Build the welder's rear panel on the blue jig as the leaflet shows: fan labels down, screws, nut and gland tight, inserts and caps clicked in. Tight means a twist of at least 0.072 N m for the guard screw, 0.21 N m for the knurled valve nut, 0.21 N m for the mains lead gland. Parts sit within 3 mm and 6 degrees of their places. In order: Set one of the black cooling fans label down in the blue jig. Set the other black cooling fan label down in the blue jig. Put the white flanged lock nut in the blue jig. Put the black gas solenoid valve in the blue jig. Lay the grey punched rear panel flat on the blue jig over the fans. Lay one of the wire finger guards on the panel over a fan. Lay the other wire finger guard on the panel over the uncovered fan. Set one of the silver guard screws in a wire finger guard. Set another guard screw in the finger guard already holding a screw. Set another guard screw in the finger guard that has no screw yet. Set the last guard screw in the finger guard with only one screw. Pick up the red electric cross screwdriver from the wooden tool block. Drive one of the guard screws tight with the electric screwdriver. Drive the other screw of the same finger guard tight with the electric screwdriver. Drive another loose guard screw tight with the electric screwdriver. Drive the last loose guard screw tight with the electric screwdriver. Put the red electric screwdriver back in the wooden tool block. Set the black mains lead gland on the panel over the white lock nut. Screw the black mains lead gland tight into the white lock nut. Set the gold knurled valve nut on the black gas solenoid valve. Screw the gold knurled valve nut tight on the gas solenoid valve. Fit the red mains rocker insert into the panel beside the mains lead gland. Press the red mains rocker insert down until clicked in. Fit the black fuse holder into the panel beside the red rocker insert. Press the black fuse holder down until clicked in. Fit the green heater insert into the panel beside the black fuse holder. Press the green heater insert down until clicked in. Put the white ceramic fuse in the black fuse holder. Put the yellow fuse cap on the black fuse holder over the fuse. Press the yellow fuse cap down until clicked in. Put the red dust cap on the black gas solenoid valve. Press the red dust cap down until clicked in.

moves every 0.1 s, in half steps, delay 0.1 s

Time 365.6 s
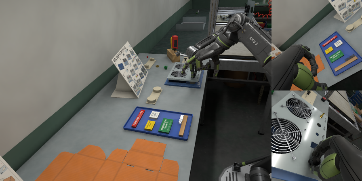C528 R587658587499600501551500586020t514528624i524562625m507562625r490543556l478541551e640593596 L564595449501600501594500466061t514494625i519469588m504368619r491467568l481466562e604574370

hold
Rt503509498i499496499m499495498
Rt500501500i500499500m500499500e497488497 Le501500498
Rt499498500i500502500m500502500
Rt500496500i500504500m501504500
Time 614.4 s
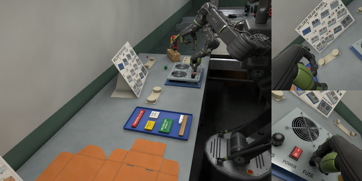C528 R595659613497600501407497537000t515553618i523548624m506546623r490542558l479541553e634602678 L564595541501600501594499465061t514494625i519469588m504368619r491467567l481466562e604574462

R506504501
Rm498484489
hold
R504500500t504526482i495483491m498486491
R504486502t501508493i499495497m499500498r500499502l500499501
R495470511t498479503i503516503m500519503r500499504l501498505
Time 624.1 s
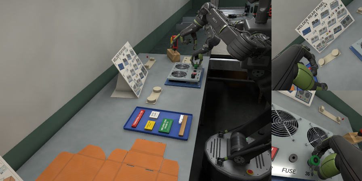C528 R600657626496600497420498560021t514528624i524564625m506565625r490543556l478542551e642600685 L564595541501600501594499465061t514494625i519469588m504368619r491467567l481466562e604574462

hold
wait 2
R503500499
R503504499
R502506501
R502504501
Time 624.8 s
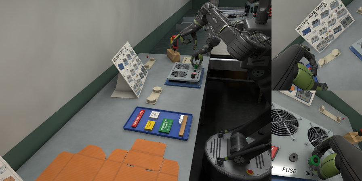C528 R601658626496600497420498560021t514528624i524564625m506565625r490543556l478542551e642601685 L564595541501600501594499465061t514494625i519469588m504368619r491467567l481466562e604574462

R502502501
hold
hold
hold
R502502501
R502506501
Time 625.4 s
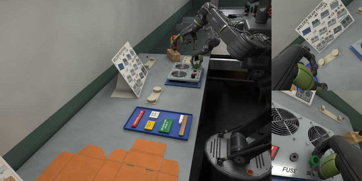C528 R601659626496600497420498560021t514528624i524564625m506565625r490543556l478542551e642601685 L564595541501600501594499465061t514494625i519469588m504368619r491467567l481466562e604574462

R502508501
R502508501
hold
hold
hold
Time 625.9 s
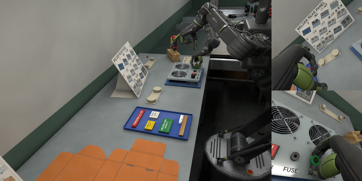C528 R600661626496600497420498560021t514528624i524564625m506565625r490543556l478542551e642603685 L564595541501600501594499465061t514494625i519469588m504368619r491467567l481466562e604574462

hold
Rt501510497i499493498m500496498
Rt500504499i500498499m500498499
Rt500499500i500501500m500501500
Rt500497500i500504500m500504500
Rt500496500i500505500m500505500
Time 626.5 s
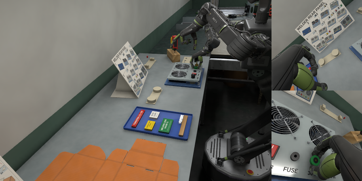C528 R600661626496600497420498560023t514527624i524565625m506565625r490543556l478542551e642603685 L564595541501600501594499465061t514494625i519469588m504368619r491467567l481466562e604574462

hold
Ri500503500m500501500r500499502l500499501
Rt501499500r500498506l501498505
Rm500500501r500499505l500499504
Rt501500500r500499503l501498504
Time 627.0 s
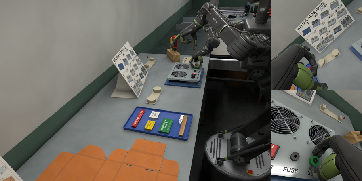C528 R600661626496600497420498560031t514523624i524570625m506570625r490542558l478541553e642603685 L564595541501600501594499465061t514494625i519469588m504368619r491467567l481466562e604574462

Rr500500502l501498503
R504492502r500500502l501499503
R504484502r500500502l500500503e498484499
R502480501r500500502l500500501
R503482499r500500502l500500501
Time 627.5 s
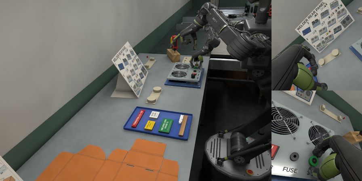C528 R601659626496600497420498560032t515523624i524570625m506570626r490541563l479539558e642601685 L564595541501600501594499465061t514494625i519469588m504368619r491467567l481466562e604574462

R502488501r500500502
R502494501
Rr500499501
hold
Rt500505500i500495500m500494500
hold
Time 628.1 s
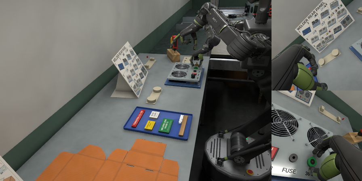C528 R601657626496600497420498560032t515523624i524570625m506570626r490540566l479539559e642600685 L564595541501600501594499465061t514494625i519469588m504368619r491467567l481466562e604574462

Ri500495500m500494500
Rt500504500i500495500m500494500
Rt500504500i500495500m500494500
Rt500504500i500495500m500494500
Rt500504500i500495500m500494500
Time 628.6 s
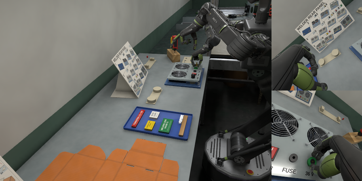C528 R601657626496600497420498560015t515531624i524562625m506560626r490540566l479539559e642600685 L564595541501600501594499465061t514494625i519469588m504368619r491467567l481466562e604574462

Rt500504500i500495500m500494500
Rt500504500i500495500m500494499
Rt500504500i500494500m500495499
Rt500504500i500494500
Rt500504500
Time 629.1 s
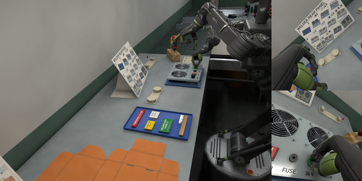C528 R601657626496600497420498560001t515536624i524554626m506551625r490540566l479539559e642600685 L564595541501600501594499465061t514494625i519469588m504368619r491467567l481466562e604574462

Rt500505500
Rt500505500
Rt500504498i499497499m500498499
R504498502502500501500t502518492i497490496m499491495r500501498l500501498
R504498502503500499500t503524489i496488495m499488494r500500497l501500497
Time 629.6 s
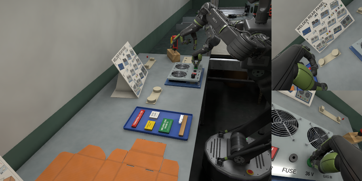C528 R601657626496600498420498560000t515541624i524550626m506550625r490540566l479539559e642600685 L564595541501600501594499465061t514494625i519469588m504368619r491467567l481466562e604574462

R502500501503500499500t501514495i498493497m500494497r500500497l501501497
R502500501503500499500t501504499i499497499m501499500r500500497l501501497
R502500501503500499500t501500500i500499499m501500500r500500497
R502500501503500499500t500501499m499500500r500500497l500500498
Rm499500500r500501498l500501498
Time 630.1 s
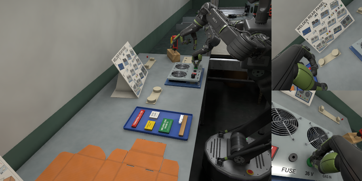C528 R601657626497600500420497560000t516542624i524550625m506549625r490540561l479540555e641600684 L564595541501600501594499465061t514494625i519469588m504368619r491467567l481466562e604574462

R502500501503500499500l500500499
Rr499501500l500500501
R504500502503500499500
hold
Rr500500501
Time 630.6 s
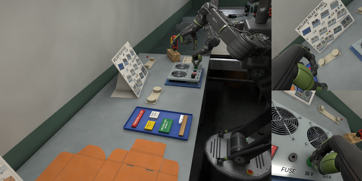C528 R601658626498600502420497560000t515542623i524550625m505549625r490541560l479540555e640600684 L564595541501600501594499465061t514494625i519469588m504368619r491467567l481466562e604574462

Rm501499500
R503498499
hold
R502502501m500499499
R502504501t500503500
R502506501
